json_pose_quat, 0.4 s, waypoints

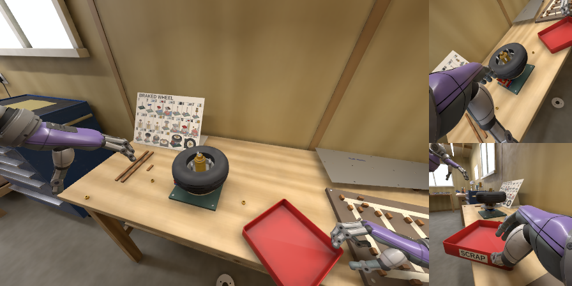R 319 -328 888, -10 70 -71, 79 49 37, 34, tips 15 23 124, 24 72 125, 6 71 125, -10 40 66. L 417 268 1068, 0 0 -100, -71 71 0, 96, tips 15 26 115, 22 -118 116, 4 -119 117, -12 -120 113. Base. Head 0 34. Camera 180 0 1317, 83 0 -57, 0 -100 0
{"right": {"position": [0.319, -0.328, 0.888], "rotation": [0.208, -0.393, -0.837, -0.319], "gripper": 0.034, "thumb": [0.015, 0.023, 0.124], "index": [0.024, 0.072, 0.125], "middle": [0.006, 0.071, 0.125], "ring": [-0.010, 0.040, 0.066]}, "left": {"position": [0.417, 0.268, 1.068], "rotation": [0.002, 0.383, -0.924, 0.000], "gripper": 0.096, "thumb": [0.015, 0.026, 0.115], "index": [0.022, -0.118, 0.116], "middle": [0.004, -0.119, 0.117], "ring": [-0.012, -0.120, 0.113]}, "base": [0.000, 0.000, 0.000], "head": [0.001, 0.600]}

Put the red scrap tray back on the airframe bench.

{"right": {"position": [0.319, -0.327, 0.846], "rotation": [0.207, -0.394, -0.837, -0.318], "thumb": [0.015, 0.022, 0.124], "index": [0.024, 0.071, 0.125]}, "left": {"thumb": [0.014, 0.027, 0.115], "index": [0.022, -0.118, 0.115]}}
